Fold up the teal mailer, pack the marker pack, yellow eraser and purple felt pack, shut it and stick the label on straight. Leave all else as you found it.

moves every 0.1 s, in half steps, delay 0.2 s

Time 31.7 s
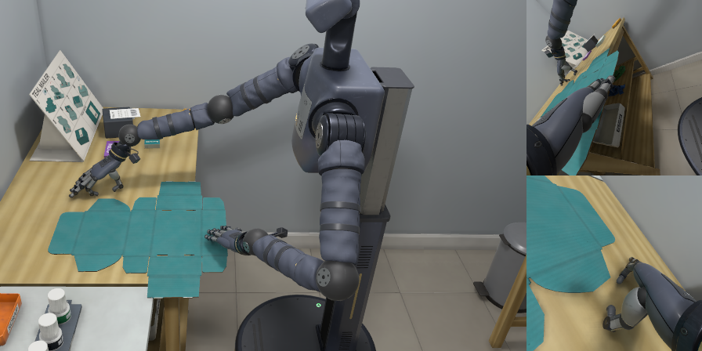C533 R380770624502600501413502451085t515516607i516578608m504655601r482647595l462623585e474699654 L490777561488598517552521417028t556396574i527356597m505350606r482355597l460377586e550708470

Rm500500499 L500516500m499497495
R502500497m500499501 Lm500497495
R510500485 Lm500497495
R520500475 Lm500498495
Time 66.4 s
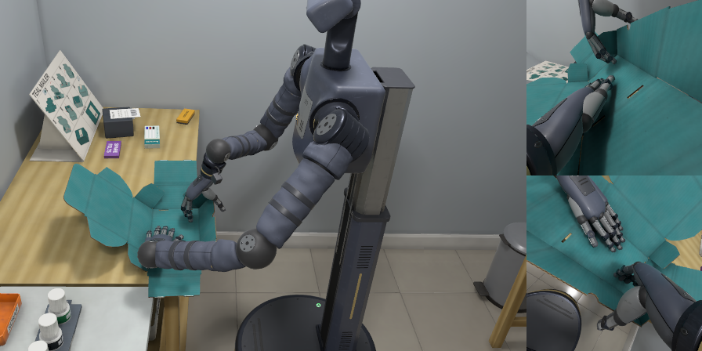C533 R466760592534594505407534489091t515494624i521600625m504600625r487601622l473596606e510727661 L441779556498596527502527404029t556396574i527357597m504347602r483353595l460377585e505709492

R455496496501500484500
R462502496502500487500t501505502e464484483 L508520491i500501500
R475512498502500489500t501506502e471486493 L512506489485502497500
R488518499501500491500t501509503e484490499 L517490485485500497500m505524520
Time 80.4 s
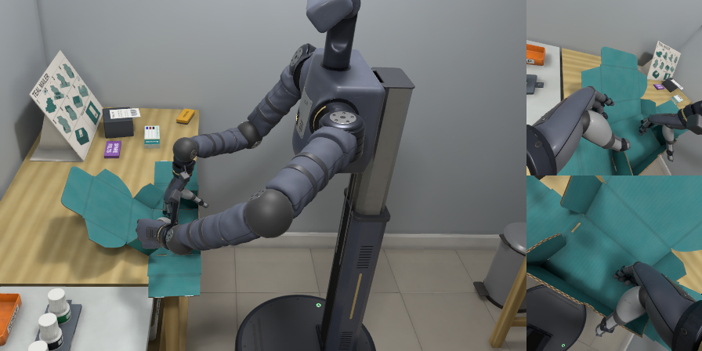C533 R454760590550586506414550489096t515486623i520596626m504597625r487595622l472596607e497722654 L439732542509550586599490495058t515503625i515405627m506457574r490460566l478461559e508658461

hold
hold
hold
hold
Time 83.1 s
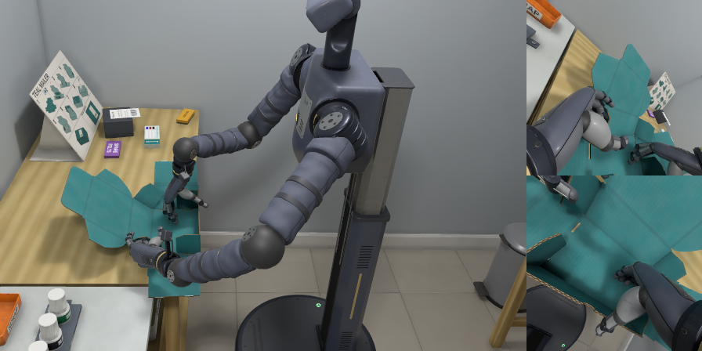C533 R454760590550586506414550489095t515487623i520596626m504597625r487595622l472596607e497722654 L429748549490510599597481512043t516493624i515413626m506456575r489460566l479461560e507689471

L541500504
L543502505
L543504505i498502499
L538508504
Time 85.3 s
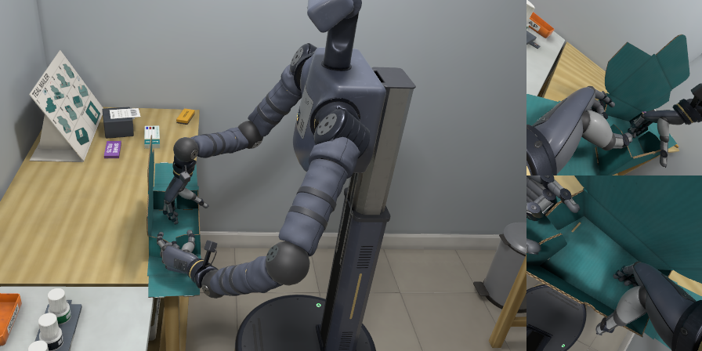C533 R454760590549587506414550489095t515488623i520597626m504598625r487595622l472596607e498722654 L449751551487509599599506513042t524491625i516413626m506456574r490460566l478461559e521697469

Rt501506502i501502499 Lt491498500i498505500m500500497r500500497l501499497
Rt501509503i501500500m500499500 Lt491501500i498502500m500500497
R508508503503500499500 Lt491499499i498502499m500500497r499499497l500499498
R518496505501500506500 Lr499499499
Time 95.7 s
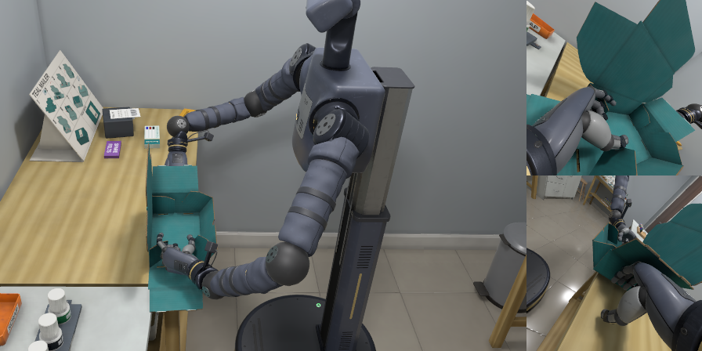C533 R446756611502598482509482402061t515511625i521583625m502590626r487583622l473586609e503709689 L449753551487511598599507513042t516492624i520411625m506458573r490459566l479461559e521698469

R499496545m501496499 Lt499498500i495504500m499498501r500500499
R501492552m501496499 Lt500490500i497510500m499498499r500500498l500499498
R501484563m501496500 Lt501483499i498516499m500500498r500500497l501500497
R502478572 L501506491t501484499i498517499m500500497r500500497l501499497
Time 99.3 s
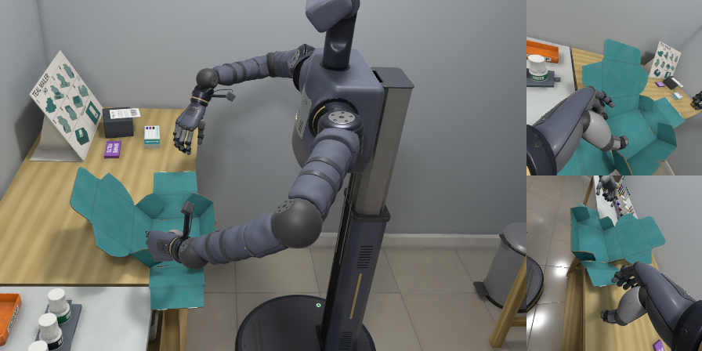C533 R452727639500600500454500411058t515511625i521583625m504583625r487583622l473586609e518682717 L448731529509550586599489496043t515493624i515414625m506457574r490460566l479461560e522658454

Rt500487499i500512500 L498502513485524514500
Rl500506497 L499502516483528518500
Rt500498500 L498502518482528519500
L498502518483528518500
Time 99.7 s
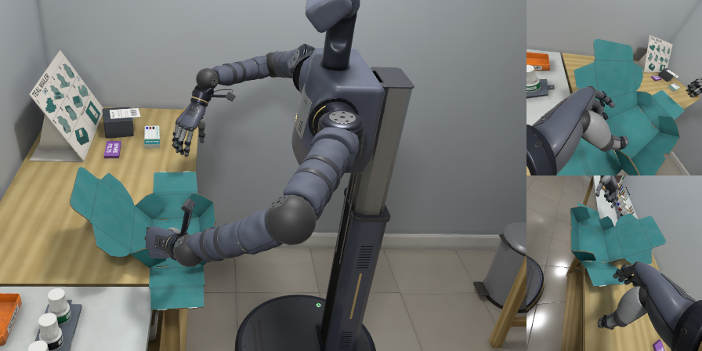C533 R452727639500600500454500411088t515495624i521598625m504598625r487599622l473597606e518682717 L448732531516558580599496484043t515493624i515414625m506457574r490460566l479461560e518657455

R501500498 L499502516483528518500
R502500489500506500500 L499502516482530519500
R505502475500514500500 L498502518482530519500
R507504457500524500500 L498502518483528518500
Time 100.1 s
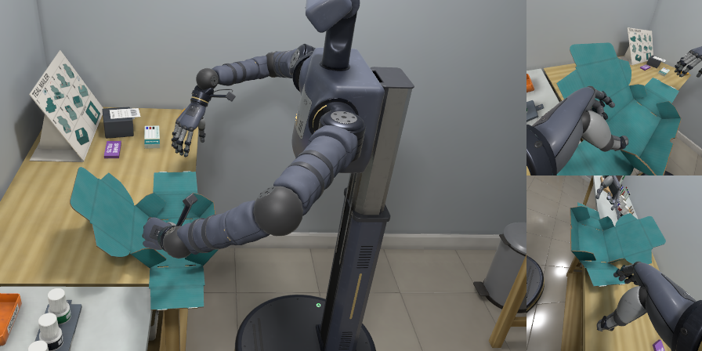C533 R452727639500600500454500411092t515493624i521600625m504600625r487601622l472600604e518682717 L448733534523570568593506463043t515493624i515414625m506457574r490460566l479461560e512654458

R509506443501530498500 L500504517483528518500
R510506435503534499500 L500504517482528519500
R511506430503536499500 L500502517482528519500
R511506430501538498500 L500502517482530519500e476488518
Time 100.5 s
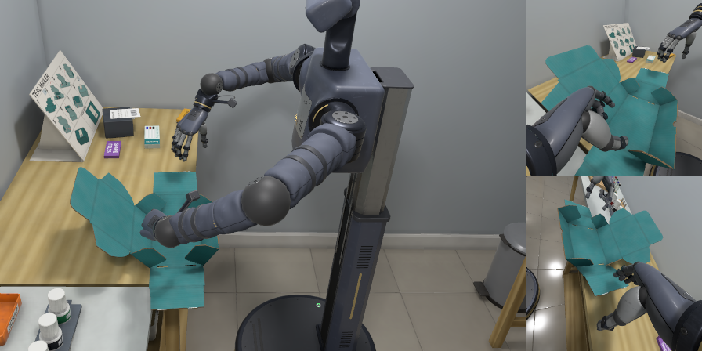C533 R454728631501600501440501420092t515493624i521600625m504600625r487601622l472600604e515688713 L448734537525581553581512443043t515493624i515414625m506457574r490460566l479461560e506651462

R508506431501538498500 L502504518482530517500e481498514
R507506432501536498500 L500502517482528517500e479492517
R505506436502532501500 L500502517483528518500
R503504449502526501500 L502504518482528519500
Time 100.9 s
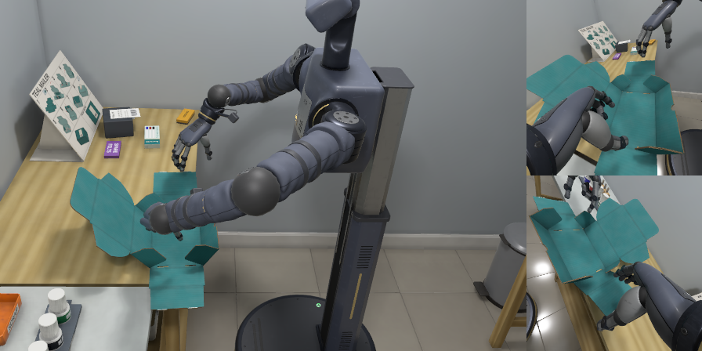C533 R456729616503600501421503439092t515493624i521600625m504600625r487601622l472600604e508703700 L448735540523591535565513425043t515493624i515414625m506457574r490460566l479461560e501649465

R502502465500518500500 L502504518482528519500e480486518
R502500482500510500500 L502504518482530519500e479490520
L505506518483530518500e478492521
L504512519483528518500e477494523
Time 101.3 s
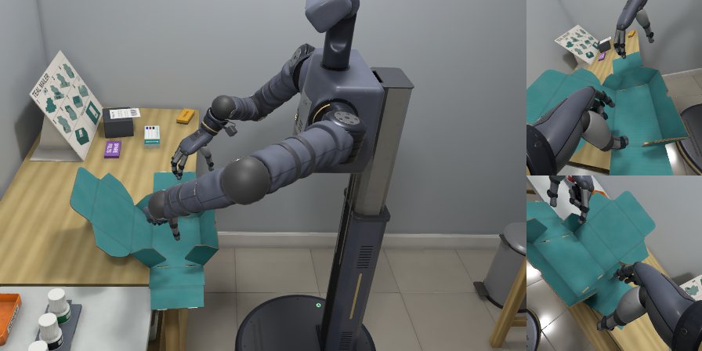C533 R457730605503600501410503456092t515493624i521600625m504600625r487601622l472600604e503712685 L448736543516597519546510412043t515493624i515414625m506457574r490460566l479461560e496645470

L504526519483526518500e476498525
L502556518485522514500
L500588517492514509500
L500600514497506505500
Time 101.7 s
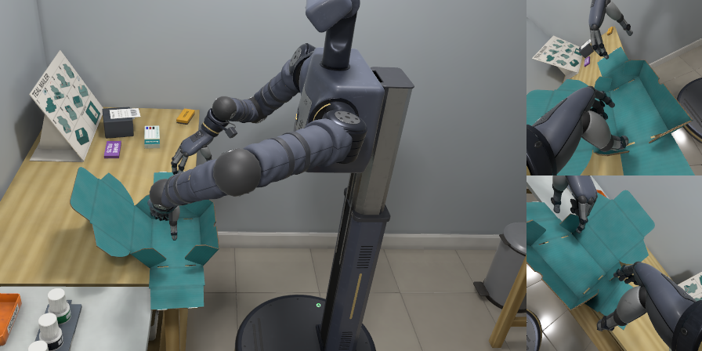C533 R457730604503600501410503457092t515493624i521600625m504600625r487601622l472600604e502713684 L448739547505600504525503403043t515493624i515414625m506457574r490460566l479461560e491644474

L499594509
R500500500 L499572504
L501550503500500500500
L499534504
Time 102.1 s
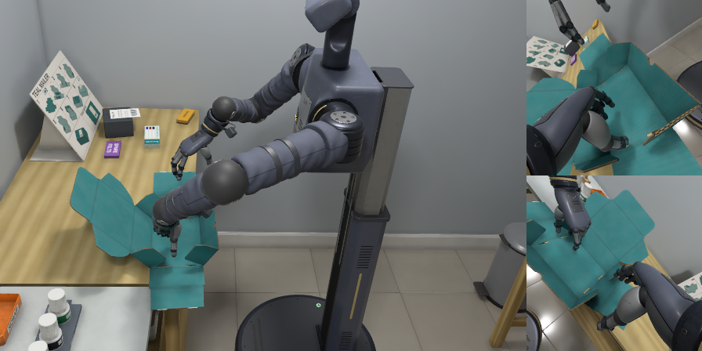C533 R457730604503600501410503457092t515493624i521600625m504600625r487601622l472600604e502713684 L448759550501600499518499402043t515493624i515414625m506457574r490460566l479461560e485657481

L500528507
L499522512500502500500i499498500
L499522519498504499500
L497522527i499493500
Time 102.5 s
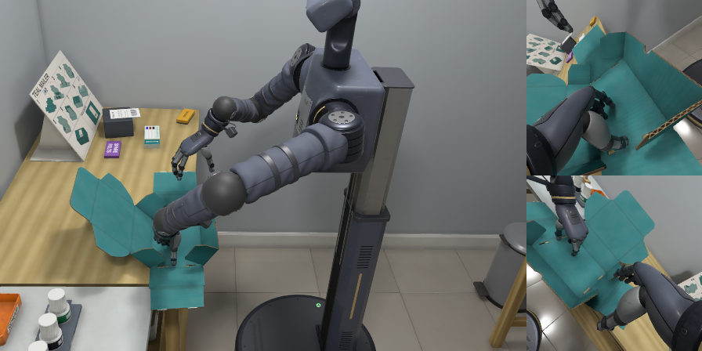C533 R458730604503600501410503457092t515493624i521600625m504600625r487601622l472600604e503713684 L447766551500600500518500402042t515494624i516417625m506457574r490460566l479461560e485664482

L496522531497502498500t500494500i499488501
L497520529497504498500t500492500i499484501
L498522528498504499500t500492501i499482501
L499522526498504499500t500494500i500482500
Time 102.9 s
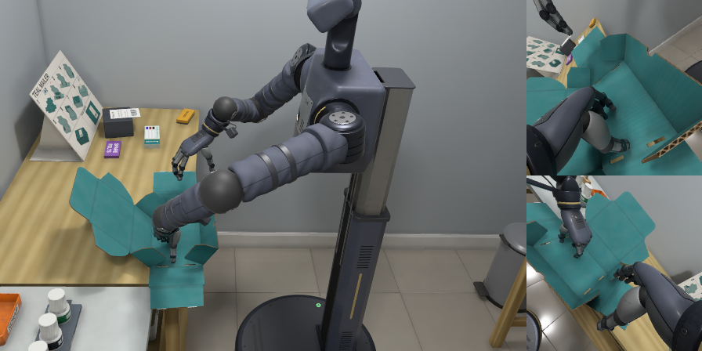C533 R458730604503600502410503457092t515493624i521600625m504600625r487601622l472600604e503713684 L446766556500600500516500401043t515498624i515424624m506457574r490460566l479461560e483664486

L500522524i500483500
L502522516497502498500i501487499
L503522507t500493500
Lt500493501i501498500
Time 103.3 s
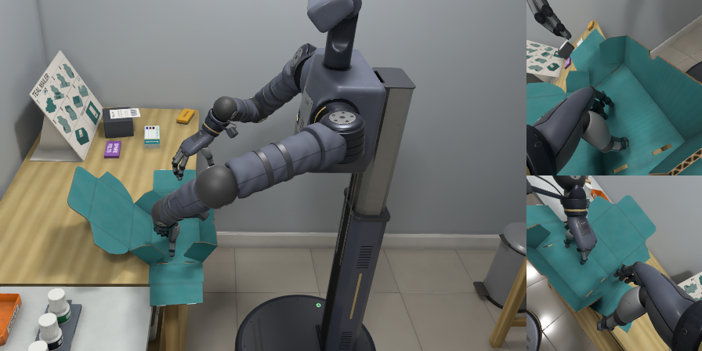C533 R458730604503600502410503457092t515493624i521600625m504600625r487601622l472600604e503713684 L445766561500600500514500401047t515495624i514410625m506457574r490460566l479461560e480665491

Lt500492501i500502500
Li500504500
Lt500492501i500507501
Li501509501
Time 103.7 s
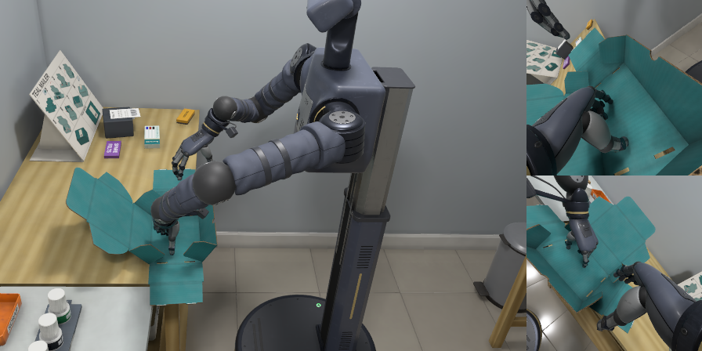C533 R458730604503600501410503457092t515493624i521600625m504600625r487601622l472600604e503713684 L445766562500600499513499401049t515494624i515403625m506457574r490460566l479461560e479664492

Li501511502
Lt500491500i501512501
Lt500490500i501514501
R494502498 Lt501489500i502515501
R494504498 Li502516501
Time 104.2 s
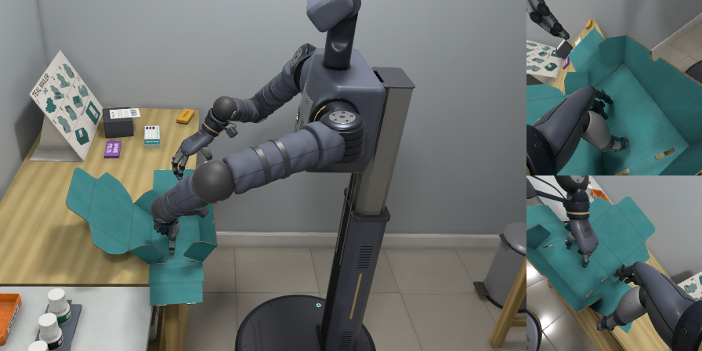C533 R458730604503600501410503457092t515493624i521600625m504600625r487601622l472600604e503713684 L445766563500600499513499401050t515495624i514404625m506457574r490460566l479461560e479664492

R494504498 Lt501488500i502516501
Li501517500
Lt501488500i501516500
Li501514500
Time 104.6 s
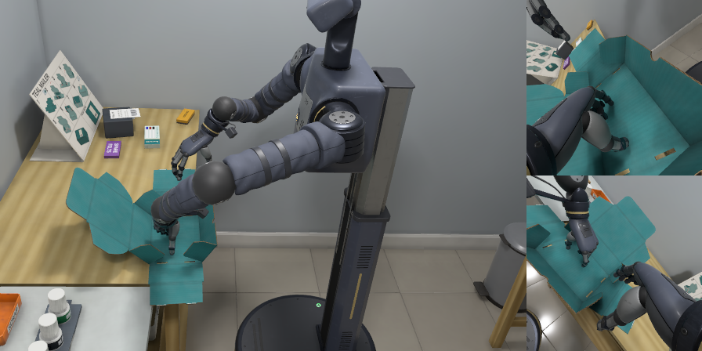C533 R457730604503600501410503457092t515493624i521600625m504600625r487601622l472600604e502713684 L445766563500600500513500401047t515495624i515409625m506457574r490460566l479461560e479664492

hold
hold
hold
Lt500495500i500507501
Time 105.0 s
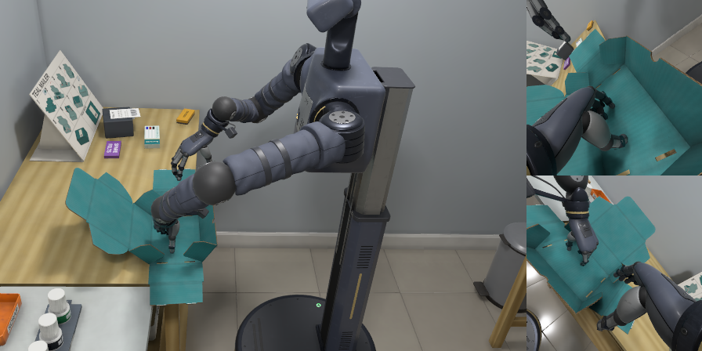C533 R457730604503600501410503457092t515493624i521600625m504600625r487601622l472600604e502713684 L445766563500600500513500401037t515489624i515417625m506457574r490460566l479461560e479664492

Lt500496500i500506501
Lt500497500
Lt501498500i501504500
Lt501499500i501503500
Lt501500500
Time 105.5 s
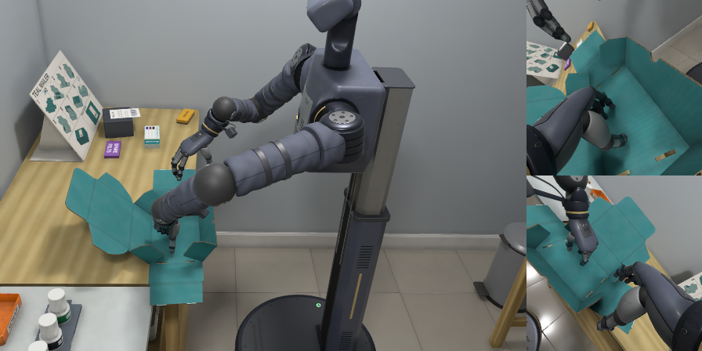C533 R457730604503600501410503457092t515493624i521600625m504600625r487601622l472600604e502713684 L445766563500600501513501401036t515489624i515418626m506457574r490460566l479461560e479665491

Lt500501500i500502500
Lt500501501i500501501
Lt500502501i500500501
Lt500503501i500499501
Lt500504500i500498500
Lt501505500
L503516492t501506500i500497500
L503504492t501507500i500496500
L504494483498498499500i500496500
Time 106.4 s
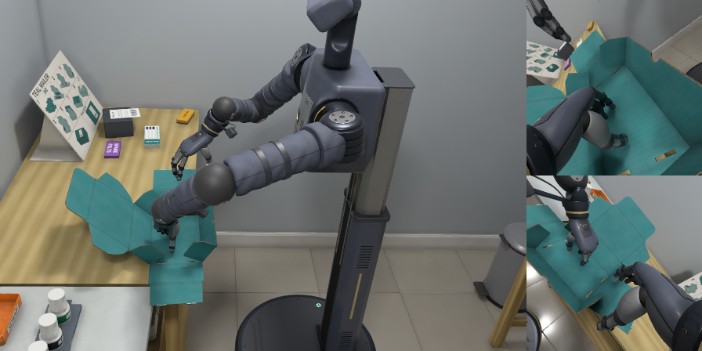C533 R457730604503600501410503457092t515493624i521600625m504600625r487601622l472600604e502713684 L445766563500600500513500401037t515489625i515417626m506457574r490460566l479461560e479664492

L507488468498494499500t500502500
R507500490502502497500 L507490461500494500500t499499500
R516502472503508492500 L506502466500494500500t499498500
R525510452506514485500 L504516476
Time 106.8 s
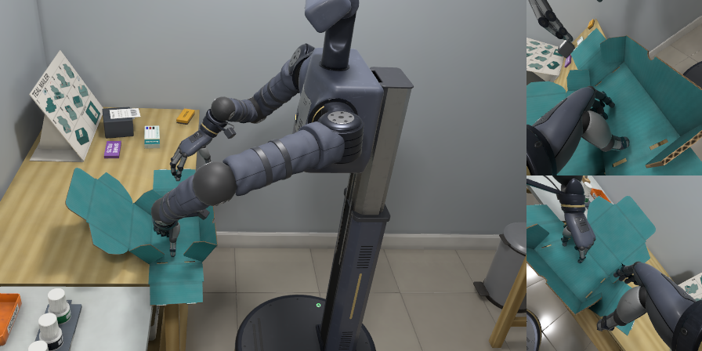C533 R457731604503600502410504458092t515493624i521600625m504600625r487601622l472600604e502713684 L446764558500600500515500401045t516495625i515413626m506457574r490460566l479461560e480662489

R533522433507520478500 L501526488
R533534430510526475500 L499524497
R528550441508528474500 L501522496i499500500
R519554457506524477500
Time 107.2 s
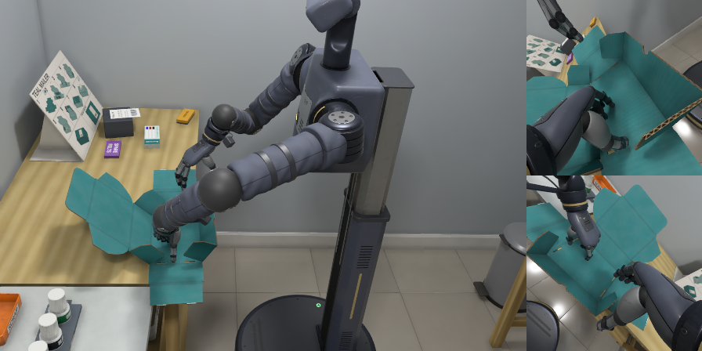C533 R464733593516599505406517469092t515493624i521600625m504600625r487601622l472600604e498717671 L446766555500600501517501402044t515494625i516414626m506457574r490460566l479461560e483663485

R510546471504518483500 Lt500499500
R502540482502512489500
R500546493 Lt500498500
R498558499e516506516
